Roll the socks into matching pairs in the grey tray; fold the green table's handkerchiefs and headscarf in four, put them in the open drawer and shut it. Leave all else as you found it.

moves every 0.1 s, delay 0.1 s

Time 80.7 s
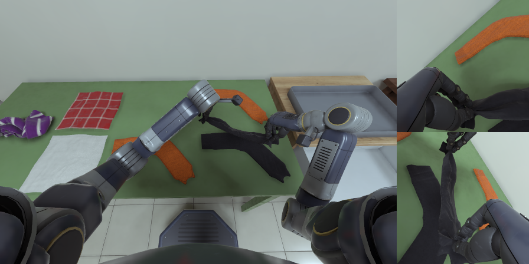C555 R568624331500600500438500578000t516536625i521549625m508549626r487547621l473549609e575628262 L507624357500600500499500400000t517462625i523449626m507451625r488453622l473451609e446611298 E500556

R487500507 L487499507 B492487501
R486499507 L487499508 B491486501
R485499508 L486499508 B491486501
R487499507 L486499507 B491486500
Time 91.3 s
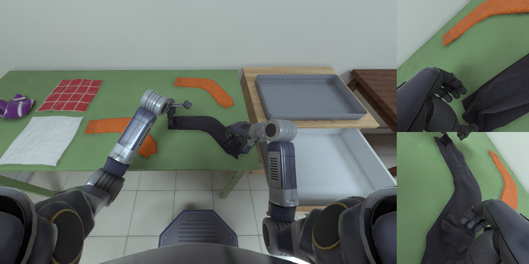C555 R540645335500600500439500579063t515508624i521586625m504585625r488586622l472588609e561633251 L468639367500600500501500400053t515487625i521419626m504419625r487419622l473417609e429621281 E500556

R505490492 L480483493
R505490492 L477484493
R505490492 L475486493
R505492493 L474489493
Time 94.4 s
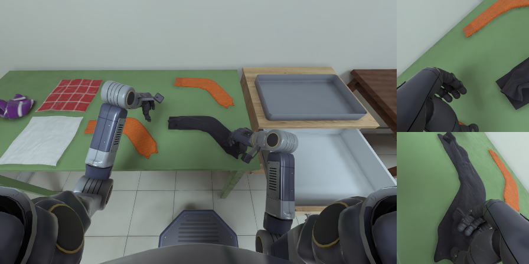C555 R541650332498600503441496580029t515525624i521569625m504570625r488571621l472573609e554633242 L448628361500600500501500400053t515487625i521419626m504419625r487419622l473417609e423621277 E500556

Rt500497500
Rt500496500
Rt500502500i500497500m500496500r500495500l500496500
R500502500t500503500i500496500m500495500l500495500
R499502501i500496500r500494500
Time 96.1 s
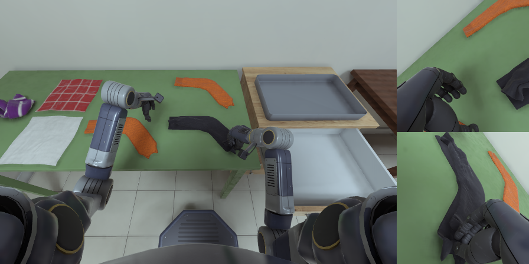C555 R538650335498600504440496580001t515536625i521552625m504552625r488548621l472550609e556633245 L448628361500600500501500400053t515487625i521419626m504419625r487419622l473417609e423621277 E500556

Rt499507500i500495499m500495500
Rt499508500
Rt500509497m500498499
Rt502523491i499490496m501494497
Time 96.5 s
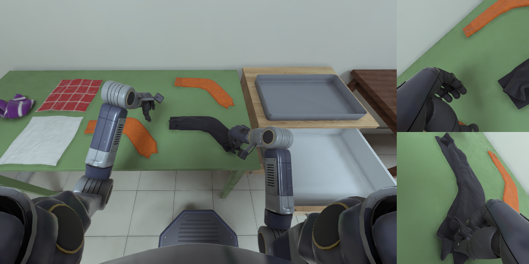C555 R538649335498600504440496580000t515539626i521549625m504549626r488547621l472549609e557633246 L448628361500600500501500400053t515487625i521419626m504419625r487419622l473417609e423621277 E500556

Rt503536484i498483492m501490495
Rt504538482i498480490m501489495
hold
hold
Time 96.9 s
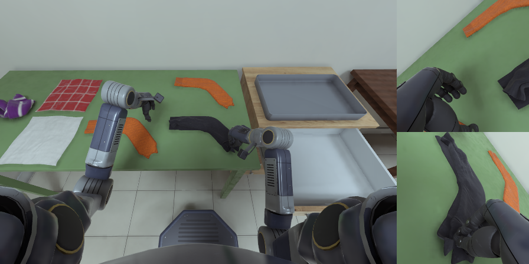C555 R538650335498600503441496580000t514546624i521550625m504546625r488547621l472549609e556633245 L448628361500600500501500400053t515487625i521419626m504419625r487419622l473417609e423621277 E500556

hold
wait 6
R498498501497499499500
R497493503494500496500
R497489504492500494500e523497529
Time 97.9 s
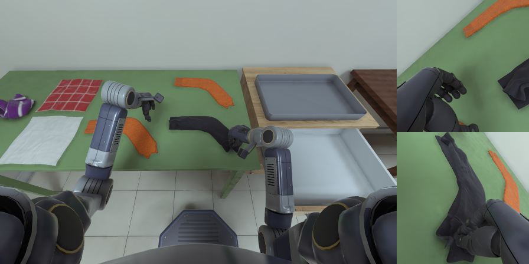C555 R538649335499600501440498580000t515547624i522551626m505546625r488547621l472549609e558633247 L448628361500600500501500400053t515487625i521419626m504419625r487419622l473417609e423621277 E500556

R496488504491500494500e525494534
R496489505491500494500
R495490506490500493500
R494493508488500491500
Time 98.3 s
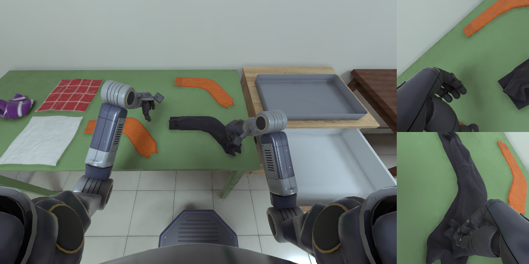C555 R537644337508599488441514579000t515547624i522551626m505546625r488547621l472549609e567631261 L448628361500600500501500400053t515487625i521419626m504419625r487419622l473417609e422621277 E500556

R492495510487500491500
R491496510487500490500
R492497511487500490500
R492498511486500490500
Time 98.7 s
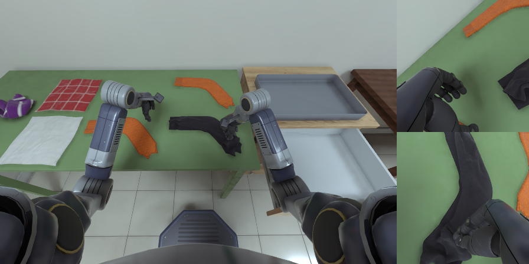C555 R534642340523592469445538574000t515547624i522551626m505546625r488547621l472549609e571623280 L448628361500600500501500400053t515487625i521419626m504419625r487419622l473417609e422621276 E500556

R492499510486500490500
R493502509488500491500t500496500i500499500m498505501r500504500l500504500
R493505508488500492500i500500499
R494506507489500492500t499496499m498505501
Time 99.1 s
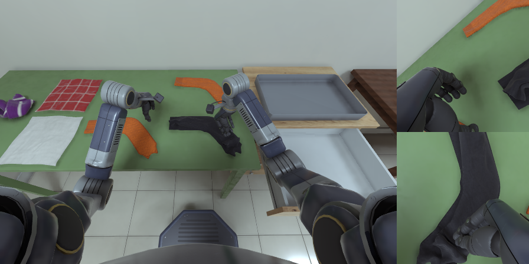C555 R531642344536579451453561564000t515546624i522552626m505546625r488547621l472550609e567613296 L448628361500600500501500400053t515487625i521419626m504419625r487419622l473417609e423621276 E500556

R495507506490500492500
R496508505491500493500t500501499
R497507504493500495500t501504499
R498503502496500497500t502505498i501502500m500499499
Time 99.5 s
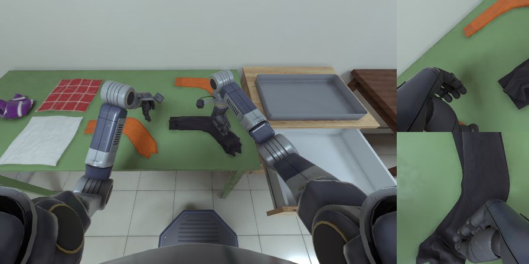C555 R529644347545565439461576552000t513540624i521548625m503551626r488551621l472553609e560605304 L448628361500600500501500400053t515487625i521419626m504419625r487419622l473417609e423621276 E500556

hold
R501500498
Rt501505499
R501499499501500501500t501504499i500504501r500501500l500500501
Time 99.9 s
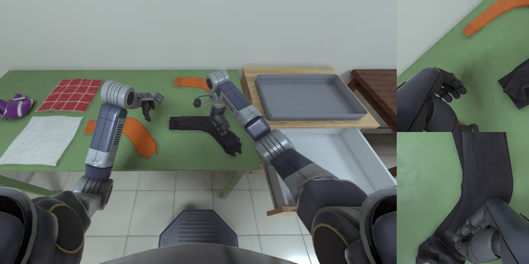C555 R528645348547561436464579549000t513541623i522548625m503551625r488551621l472553609e558604306 L448628361500600500501500400053t515487625i521419626m504419625r487419622l473417609e423621276 E500556

R502493497504500503500t501494501i501514504m500508502r499510502l499507502
R504488495507500505500t501475502i501529504m499525503r499526502l497521503
R505486493509500506500t501466501i501537502m501537501r500536500l499531500
R506485491510500507500t501469499i499528499m501529498l501528498
